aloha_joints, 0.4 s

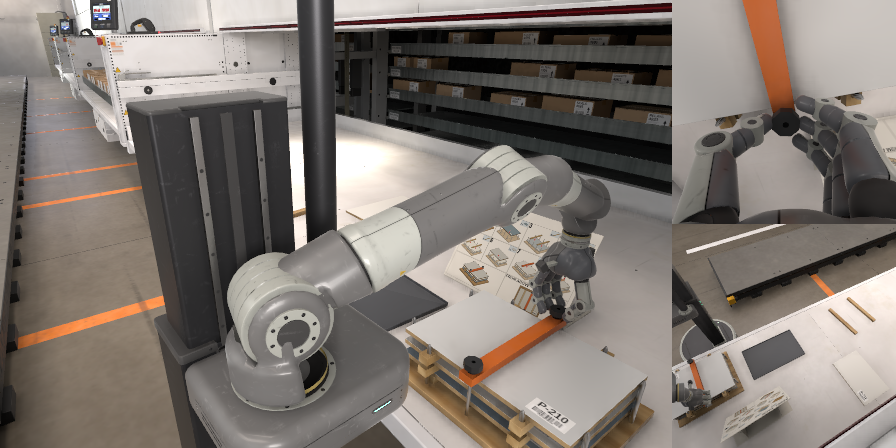R joints -75 68 27 50 -49 79 -88, 107 740 722, 0 0 -100, -96 29 0, 32, tips 0 -26 175, 30 23 176, 0 29 178, -30 24 176. Torso joints 624. Base. Camera 503 -238 1342, -73 55 -39, 61 79 -1
[-1.317, 1.190, 0.465, 0.866, -0.861, 1.381, -1.544, 0.21, 0.000, -0.026, 0.175, 0.030, 0.023, 0.176, 0.000, 0.029, 0.178, -0.030, 0.024, 0.176, 0.624, 0.000, 0.000, 0.000]

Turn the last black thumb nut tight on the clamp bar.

[-1.365, 1.171, 0.352, 0.867, -0.739, 1.360, -0.757, 0.11, 0.000, -0.016, 0.172, 0.030, 0.019, 0.176, 0.000, 0.021, 0.176, -0.030, 0.021, 0.176, 0.624, 0.000, 0.000, 0.000]
